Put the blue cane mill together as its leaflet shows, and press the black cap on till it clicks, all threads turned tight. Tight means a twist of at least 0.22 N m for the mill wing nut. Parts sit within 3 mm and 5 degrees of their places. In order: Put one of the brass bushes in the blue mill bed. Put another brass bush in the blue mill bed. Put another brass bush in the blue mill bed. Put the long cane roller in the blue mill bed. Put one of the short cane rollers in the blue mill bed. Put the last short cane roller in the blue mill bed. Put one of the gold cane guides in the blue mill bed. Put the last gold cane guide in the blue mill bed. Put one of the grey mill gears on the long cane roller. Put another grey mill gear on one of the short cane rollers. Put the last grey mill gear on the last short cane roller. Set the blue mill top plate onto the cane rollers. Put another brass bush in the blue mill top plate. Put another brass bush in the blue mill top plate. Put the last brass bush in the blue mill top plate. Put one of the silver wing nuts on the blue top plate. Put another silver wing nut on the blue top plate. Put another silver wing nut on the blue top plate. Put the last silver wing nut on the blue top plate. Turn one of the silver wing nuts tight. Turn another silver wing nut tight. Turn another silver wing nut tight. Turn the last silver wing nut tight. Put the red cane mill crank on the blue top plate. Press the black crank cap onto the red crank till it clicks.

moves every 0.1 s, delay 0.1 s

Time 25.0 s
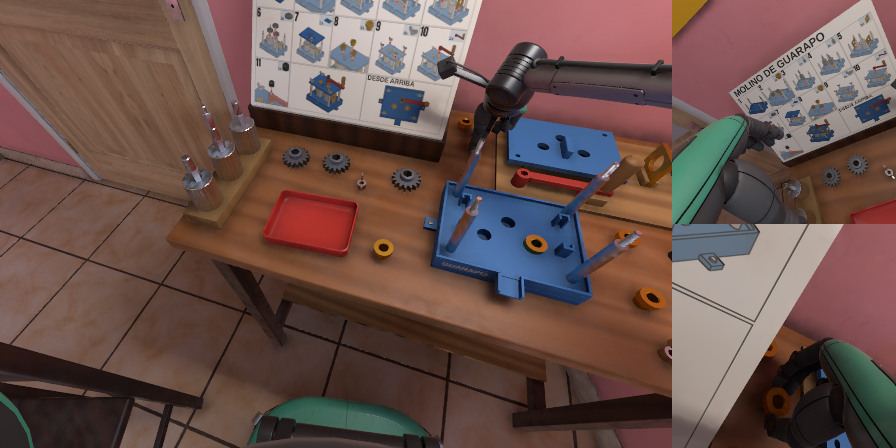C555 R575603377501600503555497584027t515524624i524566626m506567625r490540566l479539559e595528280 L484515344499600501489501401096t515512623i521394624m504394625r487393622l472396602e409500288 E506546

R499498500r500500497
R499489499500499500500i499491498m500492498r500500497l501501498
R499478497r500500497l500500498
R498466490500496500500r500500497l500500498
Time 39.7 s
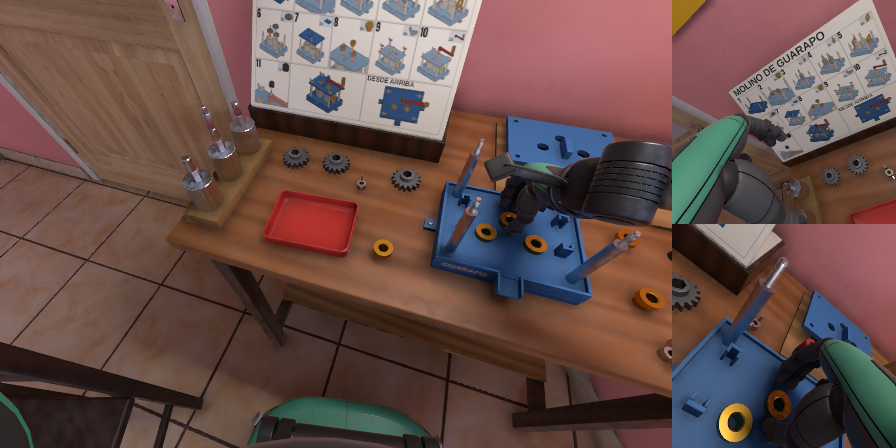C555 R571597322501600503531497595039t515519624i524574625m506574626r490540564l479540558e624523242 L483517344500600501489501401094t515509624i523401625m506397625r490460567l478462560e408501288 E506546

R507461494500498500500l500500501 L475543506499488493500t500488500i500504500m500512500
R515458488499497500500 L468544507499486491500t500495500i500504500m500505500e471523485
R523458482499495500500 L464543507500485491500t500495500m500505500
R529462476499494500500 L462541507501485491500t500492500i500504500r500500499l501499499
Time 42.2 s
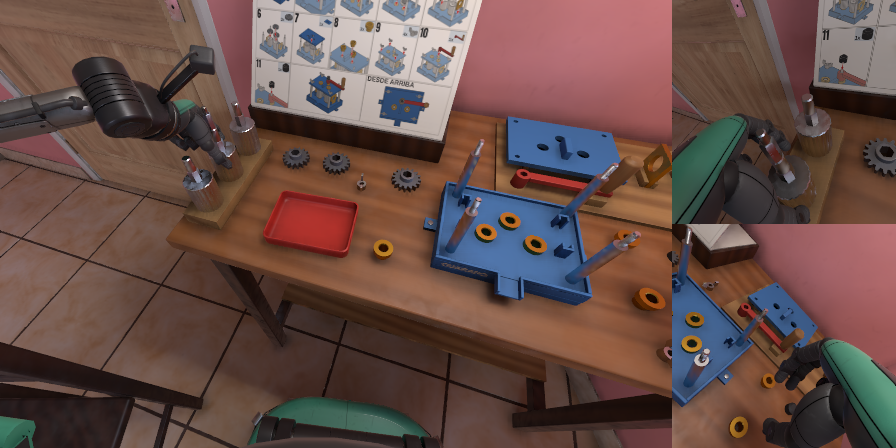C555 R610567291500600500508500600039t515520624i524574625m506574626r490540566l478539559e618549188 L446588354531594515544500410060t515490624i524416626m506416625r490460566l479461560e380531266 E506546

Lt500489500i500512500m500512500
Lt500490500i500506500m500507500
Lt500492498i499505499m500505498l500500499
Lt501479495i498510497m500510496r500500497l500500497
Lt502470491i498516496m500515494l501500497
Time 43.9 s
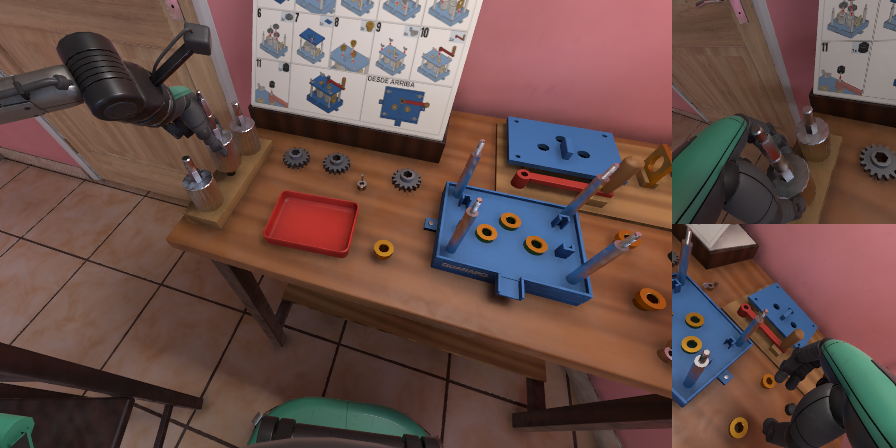C555 R610567291501600500508500600039t515520624i524574625m506574626r490540566l478539559e618549188 L447582353531594515544500410042t515482624i523424625m505424625r490459557l478459552e380530266 E506546

L540467490500506500500r500499499l500500499e512488519
L546473488500507500500e516488523
L549478487500507500500e519492526
L550478487501506500500e522491527
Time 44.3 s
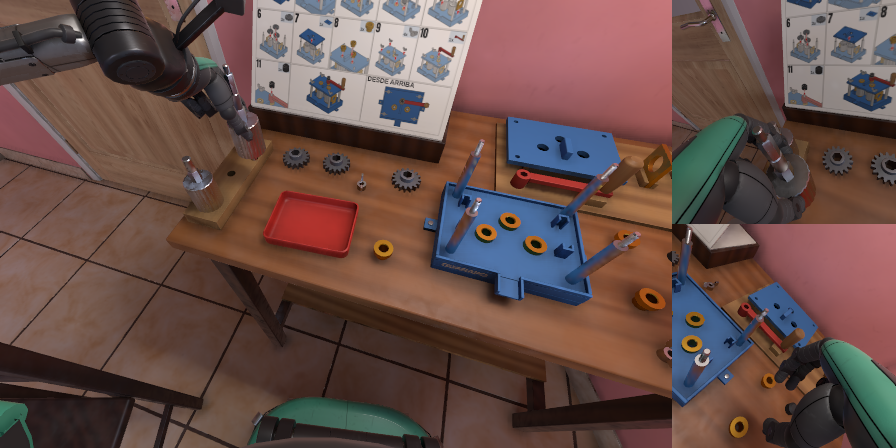C555 R610567291501600500508500600039t515520624i524574625m506574626r490540566l478539559e618549188 L464569349532594512537500407042t514482624i524424626m505424625r490458556l478458551e384526273 E506546

L551482486500506500500e525490528
L552482486500506499500e529489528
L552485486500506499500e531489527
L552486486500506500500
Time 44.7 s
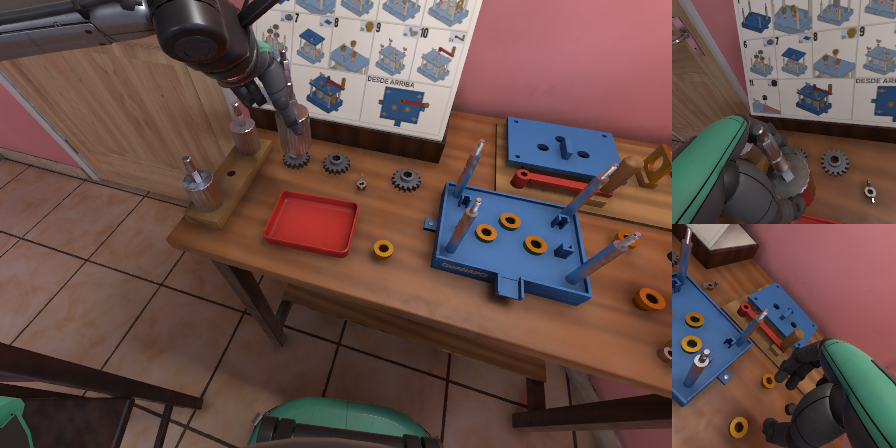C555 R610567291501600500508500600039t515520624i524574625m506574626r490540566l478539559e618549188 L485563344533594510529500404042t514482624i524424626m505424625r490458556l478458551e395522284 E506546

L552487486500506500500
L552489486500505500500
L552489486501505499500e542493521
L552490486501506499500e543492518
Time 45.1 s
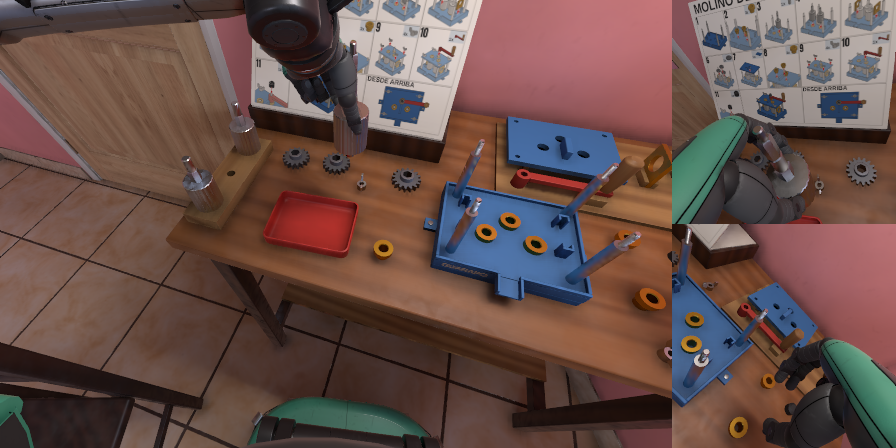C555 R610567291501600500508500600039t515520624i524574625m506574626r490540566l478539559e618549188 L504559339533594507522500402042t514482624i524424626m505424625r490458556l478458551e409519295 E506546

L552491486500506499500e544492515
L552493485500506500500e545492512
L552492485500506499500e547492509
L552494485501506499500e547497507
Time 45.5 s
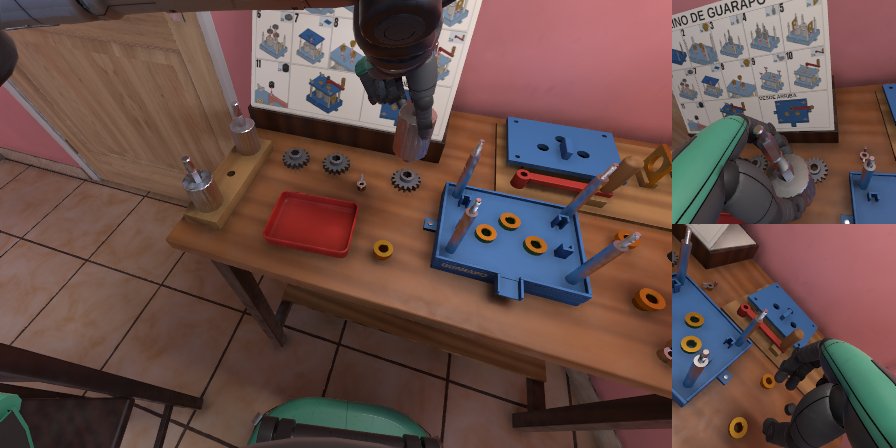C555 R610567291501600500508500600039t515520624i524574625m506574626r490540566l478539559e618549188 L528557333534594504513500401042t514482624i524424626m505424625r490458556l478458551e427516301 E506546

L552497486500506499500e547498504
L552497486500506499500e547498501
L552499486501506500500e547499498
L551503485501507500500e547504496
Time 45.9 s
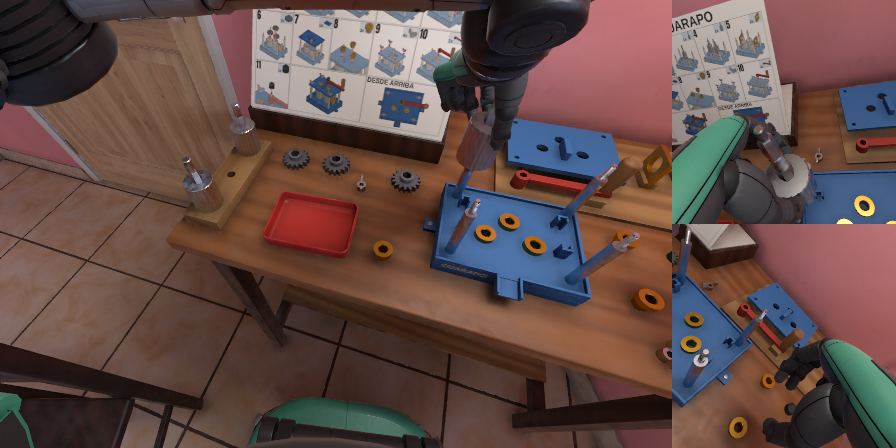C555 R610567291501600500508500600039t515520624i524574625m506574626r490540566l478539559e618549188 L550557327534594501505499400042t514482624i524424626m505424625r490458556l478458551e447515303 E506546

L550508487501507499500e545504493
L544516488500506499500
L529527492500504499500
L512536496
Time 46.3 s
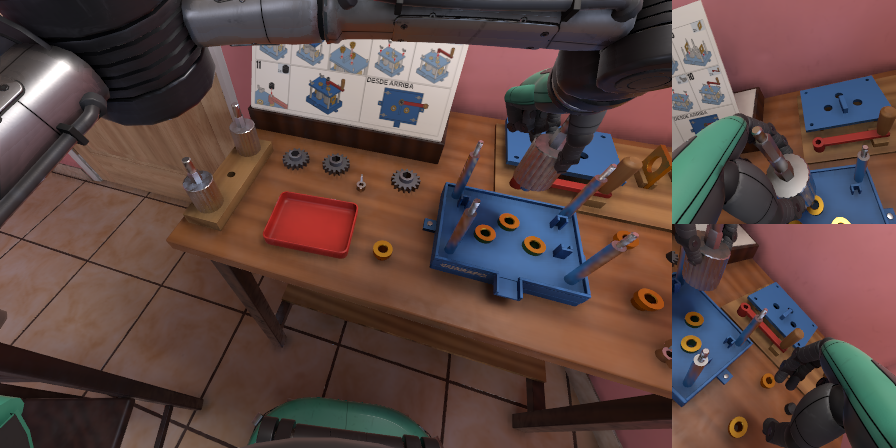C555 R610567291501600500508500600039t515520624i524574625m506574626r490540566l478539559e618549188 L568562322534594498496500400042t514482624i524424626m505424625r490458556l478458551e465518301 E506546

L501536500e501530503
L498528500e498531503
L498514500
hold
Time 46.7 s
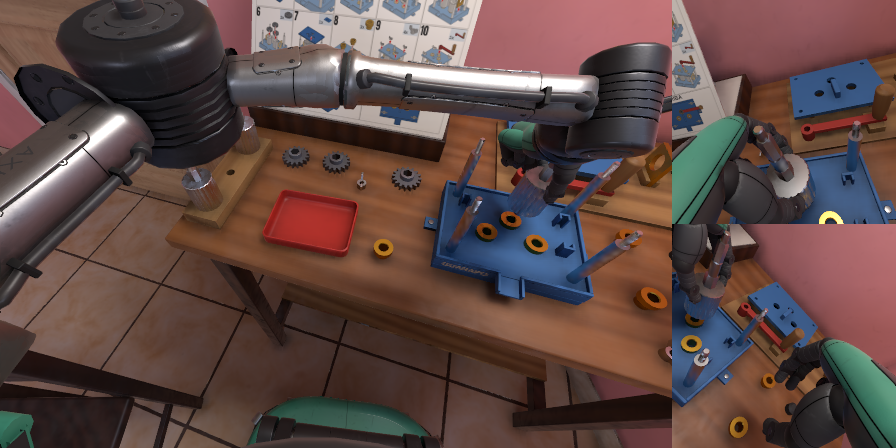C555 R610567291500600500508500600039t515520624i524574625m506574626r490540566l478539559e618549188 L572576321534594498495499400042t514482624i524424626m505424625r490458556l478458551e468528300 E506546

hold
hold
L498497499
hold
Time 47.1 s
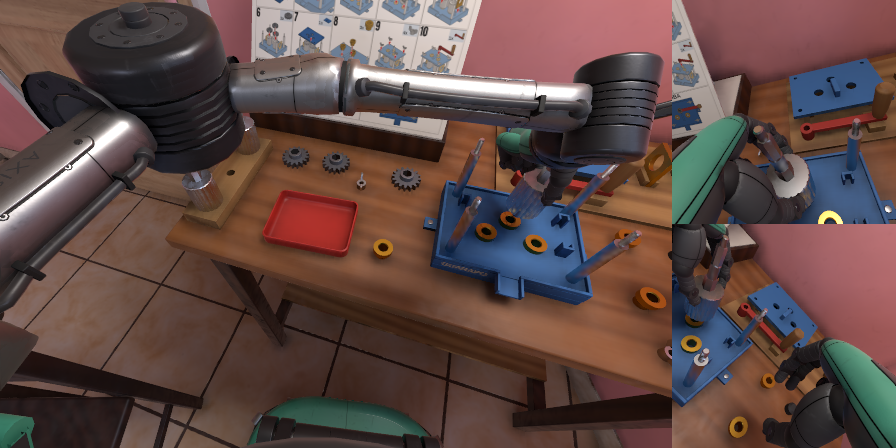C555 R610567291500600500508500600039t515520624i524574625m506574626r490540566l478539559e618549188 L572577321534594498495500400042t514482624i524424626m505424625r490458556l478458551e468529301 E506546

L498499499
L497502499500502500500
L496505499
L497506500e497510500
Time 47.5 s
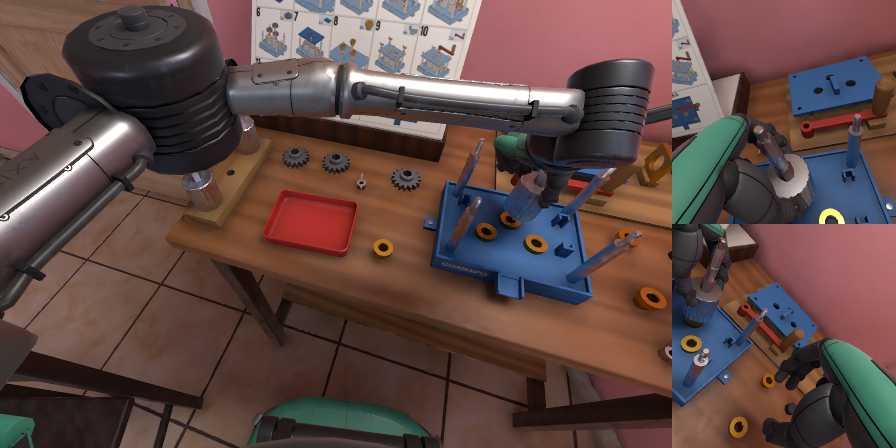C555 R610567291500600500508500600039t515520624i524574625m506574626r490540566l478539559e618549188 L571578321534594497493500400042t514482624i524424626m505424625r490458556l478458551e467530301 E506546

L498507499e500513499
L499507499e500514499
L499508499
L499507499
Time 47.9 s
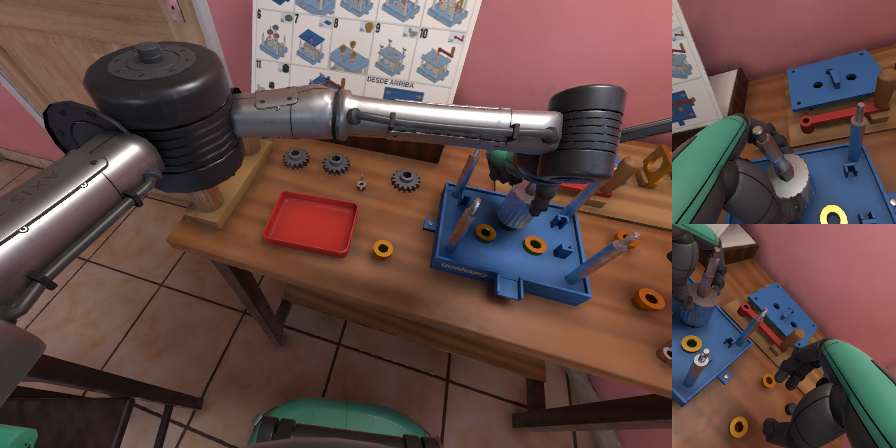C555 R610567291500600500508500600039t515520624i524574625m506574626r490540566l478539559e618549188 L571583321534594497493499400042t514482624i524424626m505424625r490458556l478458551e467535301 E506546

L499504500
hold
L499498499
hold
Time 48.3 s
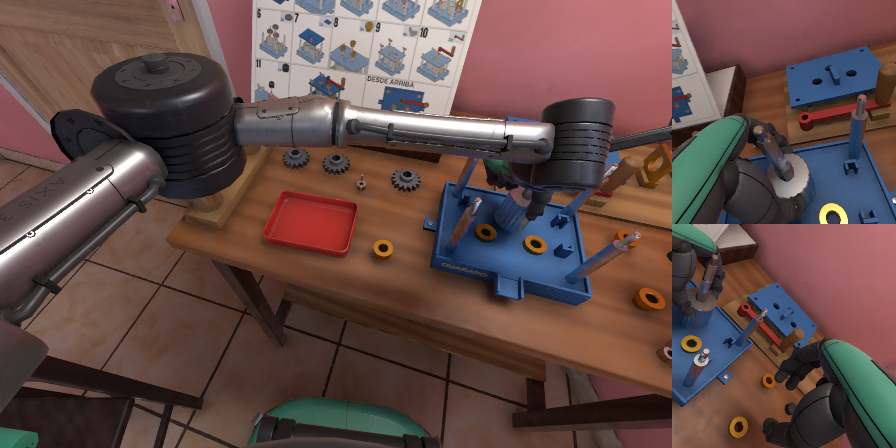C555 R610567291500600500508500600039t515520624i524574625m506574626r490540566l478539559e618549188 L571585321534594497493500400042t514482624i524424626m505424625r490458556l478458551e467537301 E506546

hold
L500501499t502484497i499509498m500508498
Lt499500500i500501500m500501500
Lt500501500i500499500m500499500
Lt500501500i500498500m500498500
Lt500501500i500498500m500498500
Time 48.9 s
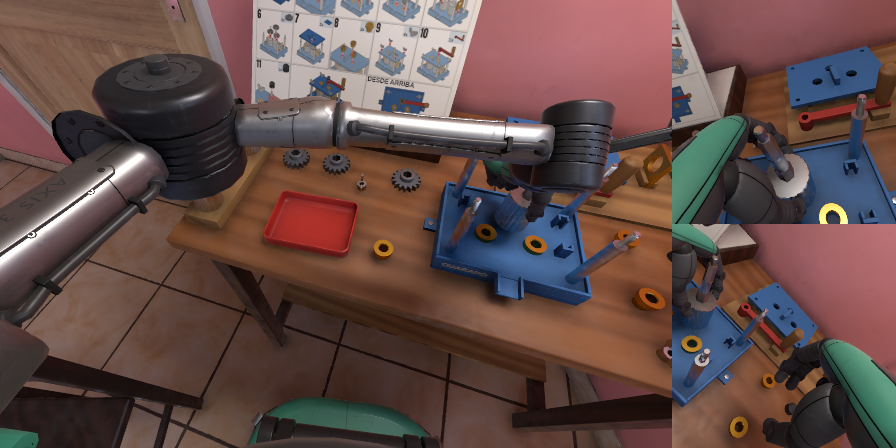C555 R610567291501600500508500600039t515520624i524574625m506574626r490540566l478539559e618549188 L571585321534594498493500400045t514483624i524423626m505423625r490458556l478458551e467537301 E506546

Lt500502500i500498500m500498500
Lt500508500i500493500m500493500r500500503l500501503
Lt500506500i500494500r500501504
Li500497500m501496500r500502507l501502506
Lt501500500m501501500
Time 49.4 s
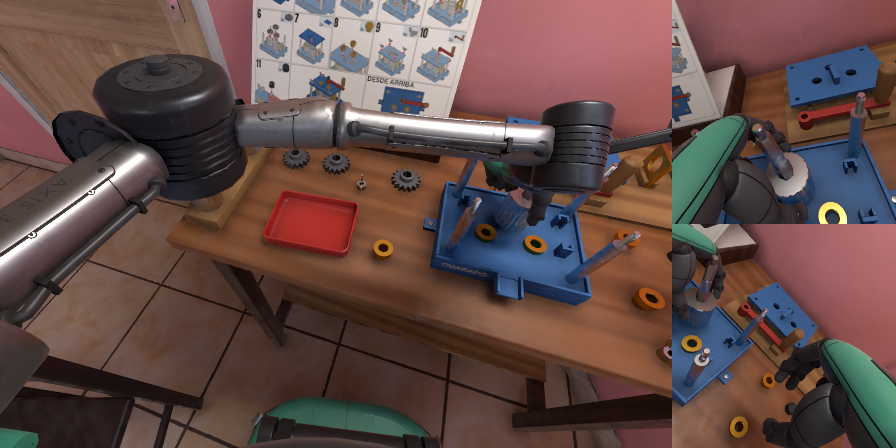C555 R610567291500600500508500600039t515520624i524574625m506574626r490540566l478539559e618549188 L571586321534594497493500400059t514490625i524416626m505416625r490458558l478459553e467537301 E506546

L500494500r500500504l500500503
L500484500r500500502l500500502
L500474500t500502500i500498500m500498500r500500502
L499467500
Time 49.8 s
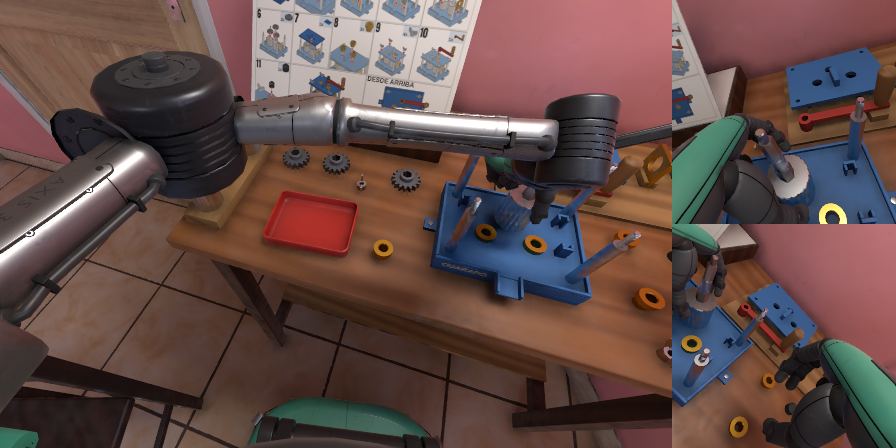C555 R610567291500600500508500600039t515520624i524574625m506574626r490540566l478539559e618549188 L571583321534594497493500400059t515490624i524416626m506417625r490459564l478460558e467536301 E506546

L494464503501501500500r500500501l501500501e494481503
L484462507500503501500r500500501
L471466513500505502500
L459475518500507502500
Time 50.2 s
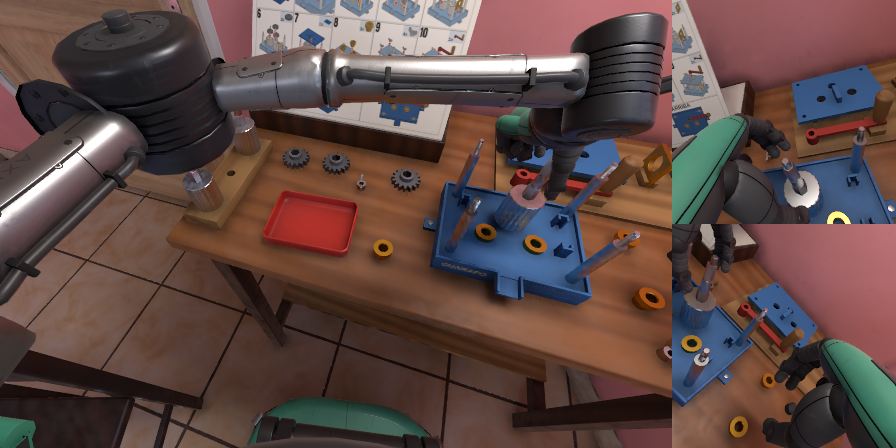C555 R610567291500600500508500600039t515520624i524574625m506574626r490540566l478539559e618549188 L568569322534594497492500400062t515492624i524414626m506415625r490460566l479461559e464530302 E506546

L452485522500508503500
L449491523500508503500e449497503
L449495522500507503500e450497500
L449496522501507502500e450500496
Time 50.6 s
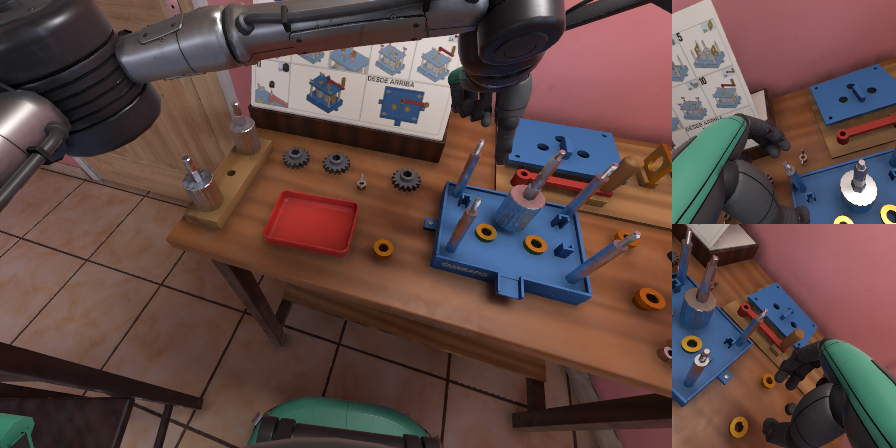C555 R610567291500600500508500600039t515520624i524574625m506574626r490540566l478539559e618549188 L550562330530595494482500402063t515492624i524414626m506414625r490460566l479461559e446528305 E506546

L449498522500506502500e452503493
L448498522500506502500e455502490
L448501522500506503500e457504488
L449502522501507503500e459504486
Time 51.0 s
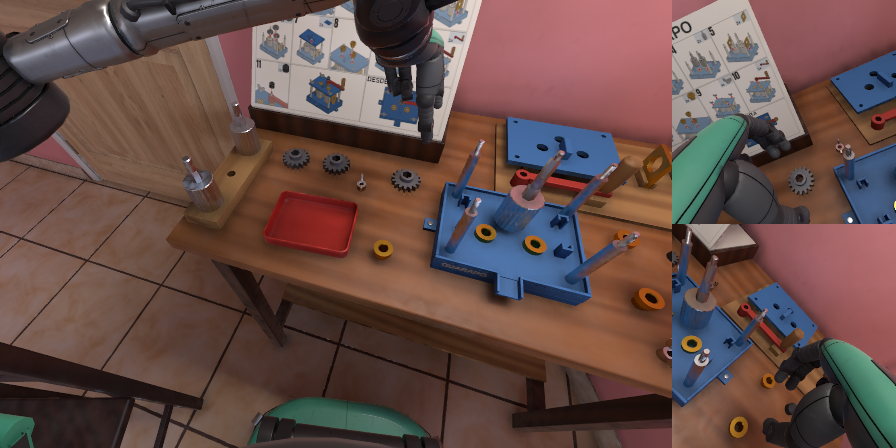C555 R610567291500600500508500600039t515520624i524574625m506574626r490540566l478539559e618549188 L529561339526596493473500404063t515492624i524414626m506414625r490460566l479461559e426528302 E506546

L449503522501507502500e463504485
L449503522501506502500
L449504522501506502500
L449505522501506503500
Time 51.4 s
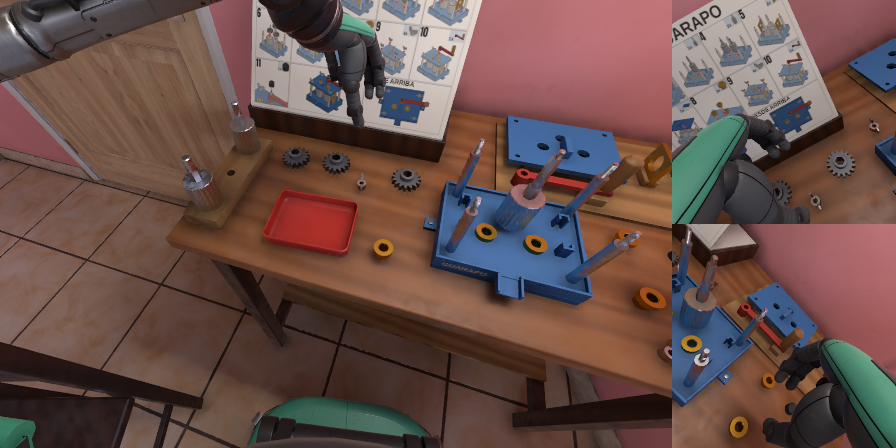C555 R610567291500600500508500600039t515520624i524574625m506574626r490540566l478539559e618549188 L508562348523597492464500407063t515492624i524414626m506414625r490460566l479461559e410530296 E506546

L449507522501506503500
L450507522501506502500
L450509522501506502500e481502485
L450510522501507502500e484502486
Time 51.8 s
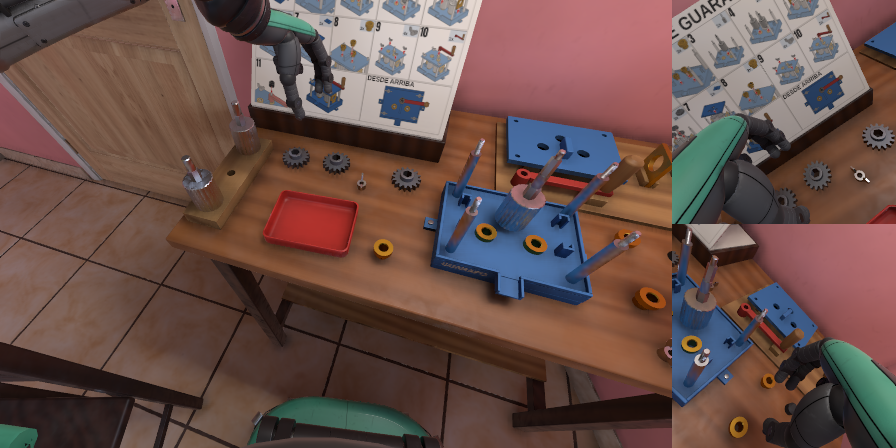C555 R610567291500600500508500600039t515520624i524574625m506574626r490540566l478539559e618549188 L489564356519598491457500410063t515492624i524414626m506414625r490460566l479461559e400532289 E506546

L450513521501507502500e487503488
L450515520501507502500
L453519519501507503500
L458521518502507503500
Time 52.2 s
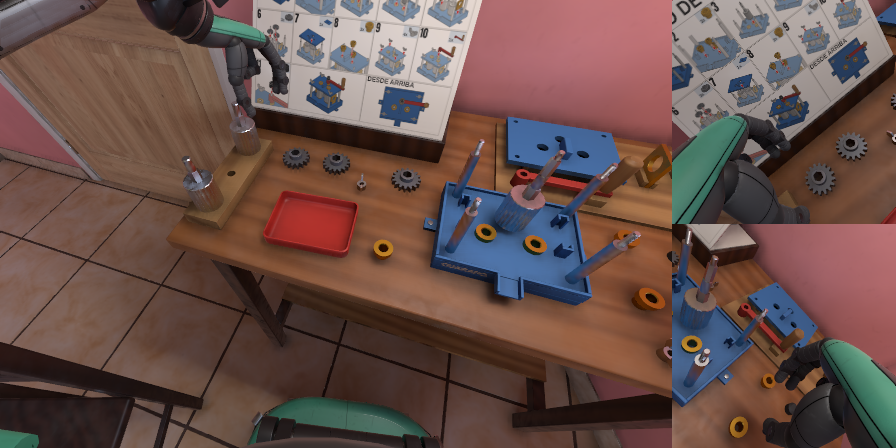C555 R610567291500600500508500600039t515520624i524574625m506574626r490540566l478539559e618549188 L466570366515598491447500415063t515492624i524414626m506414625r490460566l479461559e394534285 E506546

L469525513502505502500
L480525508501503501500
L490519504
hold
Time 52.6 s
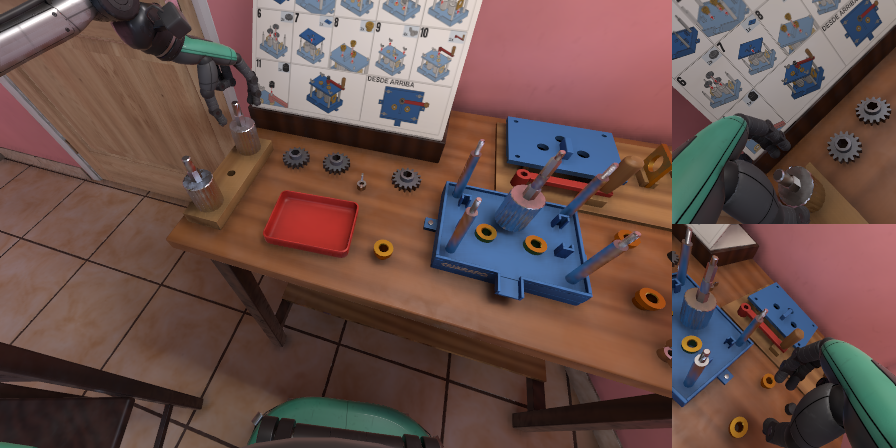C555 R610567291500600500508500600039t515520624i524574625m506574626r490540566l478539559e618549188 L453579372512599491441500419063t515492624i524414626m506414625r490460566l479461559e393537283 E506546

L500502500
hold
L500500500
L500504501
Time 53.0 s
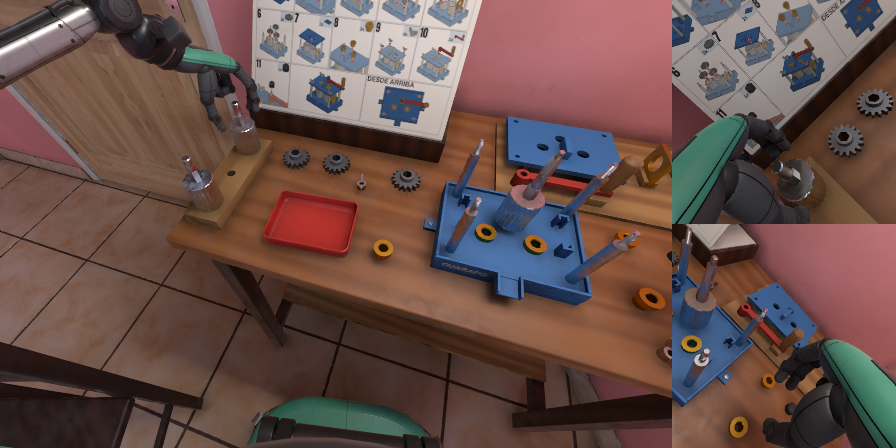C555 R610567291500600500508500600039t515520624i524574625m506574626r490540566l478539559e618549188 L452582372511599491441500419063t515492624i524414626m506414625r490460566l479461559e393538283 E506546

L500511502500501500500
L501516501500502500500
L501515501
L500511500t500495500i500504500m500506500
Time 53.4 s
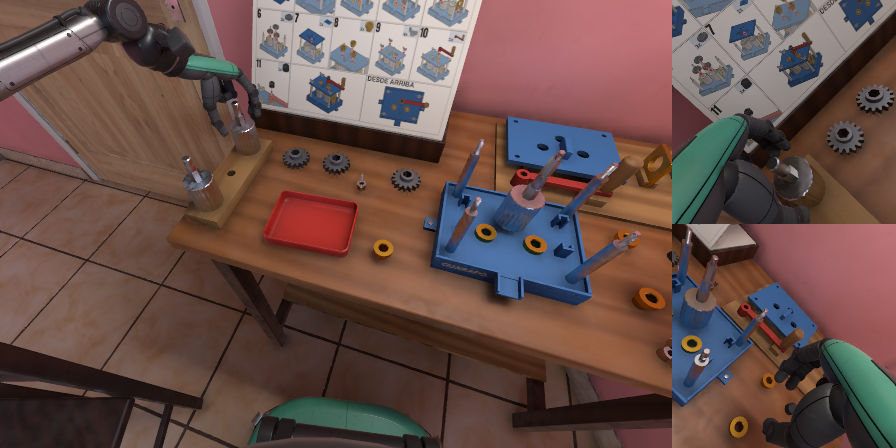C555 R610567291500600500508500600039t515520624i524574625m506574626r490540566l478539559e618549188 L452585373511599491440500420063t515492624i524414626m506414625r490460566l479461559e394540284 E506546

L499507500t500489500i500510500m500511500
Lt500488500i500511500m500512500
Lt500489500i500512500m500511500
Lt500501500i500501500m500501500
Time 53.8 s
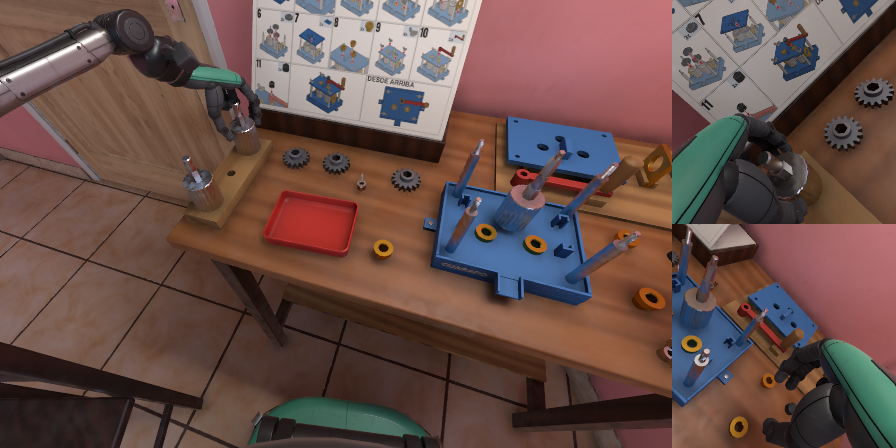C555 R610567291500600500508500600039t515520624i524574625m506574626r490540566l478539559e618549188 L452589373511599491439500420046t515483625i524422626m506423626r490460566l479461559e395541284 E506546

Lt501489498i499505499m500506498r500500499l500500499
Lt502477494i498511497m500511495r500500497l500500497
Lt503469491i498516496m499516494
Lt502470492r500500497l501500497
Lt502469491i499517496m499518495r500500497
